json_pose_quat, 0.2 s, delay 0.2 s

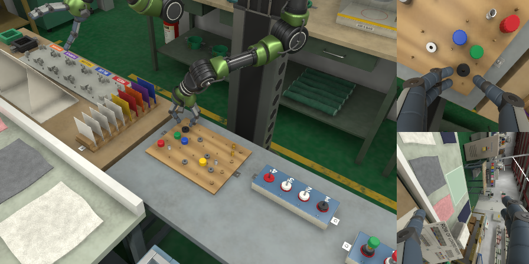R 648 -364 402, 87 -22 -44, 43 -11 90, 126, tips 0 -75 146, 12 74 147, -12 74 147. L 432 -1 54, 0 0 -100, 44 -90 0, 33, tips 0 26 146, 12 -24 147, -12 -24 147. Base. Camera 1138 626 897, -56 -45 -69, -61 79 -1
{"right": {"position": [0.648, -0.364, 0.402], "rotation": [0.417, 0.669, 0.522, 0.326], "gripper": 0.126, "thumb": [0.000, -0.075, 0.146], "index": [0.012, 0.074, 0.147], "middle": [-0.012, 0.074, 0.147]}, "left": {"position": [0.432, -0.001, 0.054], "rotation": [0.002, -0.974, -0.227, -0.003], "gripper": 0.033, "thumb": [0.000, 0.026, 0.146], "index": [0.012, -0.024, 0.147], "middle": [-0.012, -0.024, 0.147]}, "base": [0.000, 0.000, 0.000]}

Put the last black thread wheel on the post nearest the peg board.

{"right": {"position": [0.649, -0.364, 0.402]}, "left": {"position": [0.432, -0.004, 0.045], "rotation": [0.000, -0.974, -0.227, -0.002], "middle": [-0.012, -0.025, 0.147]}}
